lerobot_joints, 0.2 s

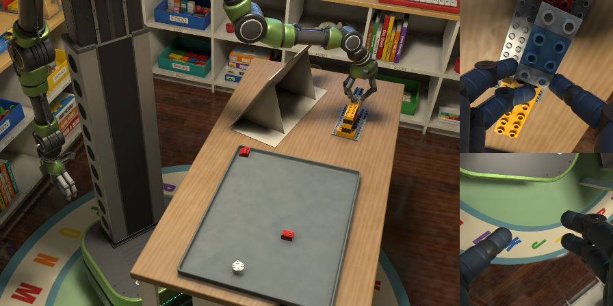R joints -11 -29 30 0 -18 0, -77 -252 627, 38 8 -92, 90 19 39, 45, tips 0 -32 145, 12 30 147, -12 30 147. L joints 62 18 64 11 -45 159, 348 707 898, -3 0 -100, 68 74 -2, 18, tips 0 19 145, 12 -24 147, -12 -7 143. Torso joints 802. Base. Camera 1347 -600 1989, -61 45 -65, 59 81 1
{"right_j1.pos": -11.4, "right_j2.pos": -29.0, "right_j3.pos": 29.7, "right_j4.pos": -0.3, "right_j5.pos": -18.1, "right_j6.pos": 0.0, "right_grip.pos": 36, "right_thumb_x.pos": 0.0, "right_thumb_y.pos": -31.6, "right_thumb_z.pos": 145.5, "right_index_x.pos": 11.5, "right_index_y.pos": 30.3, "right_index_z.pos": 146.6, "right_middle_x.pos": -11.5, "right_middle_y.pos": 30.3, "right_middle_z.pos": 146.6, "left_j1.pos": 62.3, "left_j2.pos": 18.3, "left_j3.pos": 64.4, "left_j4.pos": 11.4, "left_j5.pos": -45.0, "left_j6.pos": 159.4, "left_grip.pos": 14, "left_thumb_x.pos": 0.0, "left_thumb_y.pos": 19.3, "left_thumb_z.pos": 144.7, "left_index_x.pos": 11.5, "left_index_y.pos": -24.3, "left_index_z.pos": 147.3, "left_middle_x.pos": -11.5, "left_middle_y.pos": -7.5, "left_middle_z.pos": 142.6, "t1.pos": 802.4, "forward.pos": 0.0, "left.pos": 0.0, "turn_left.pos": 0.0}

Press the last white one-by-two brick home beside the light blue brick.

{"right_j1.pos": -11.4, "right_j2.pos": -29.0, "right_j3.pos": 29.8, "right_j4.pos": -0.3, "right_j5.pos": -18.1, "right_j6.pos": 0.0, "right_grip.pos": 36, "right_thumb_x.pos": 0.0, "right_thumb_y.pos": -32.5, "right_thumb_z.pos": 145.2, "right_index_x.pos": 11.5, "right_index_y.pos": 30.7, "right_index_z.pos": 146.7, "right_middle_x.pos": -11.5, "right_middle_y.pos": 30.7, "right_middle_z.pos": 146.7, "left_j1.pos": 62.3, "left_j2.pos": 18.2, "left_j3.pos": 64.3, "left_j4.pos": 11.4, "left_j5.pos": -45.0, "left_j6.pos": 159.3, "left_grip.pos": 19, "left_thumb_x.pos": 0.0, "left_thumb_y.pos": 22.3, "left_thumb_z.pos": 144.7, "left_index_x.pos": 11.5, "left_index_y.pos": -26.7, "left_index_z.pos": 147.2, "left_middle_x.pos": -11.5, "left_middle_y.pos": -12.1, "left_middle_z.pos": 143.6, "t1.pos": 802.5, "forward.pos": 0.0, "left.pos": -0.1, "turn_left.pos": 0.0}
